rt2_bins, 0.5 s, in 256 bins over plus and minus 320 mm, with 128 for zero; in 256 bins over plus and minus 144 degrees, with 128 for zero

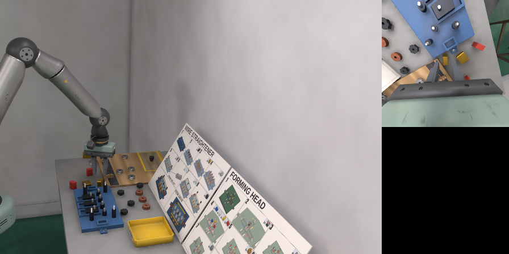R 400 -268 65, -1 0 -100, -20 98 0, 30. Base. Camera -945 -993 807, 91 25 -33, 29 -96 7

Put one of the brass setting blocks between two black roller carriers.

0 129 129 124 128 128 127 185 128 128 128
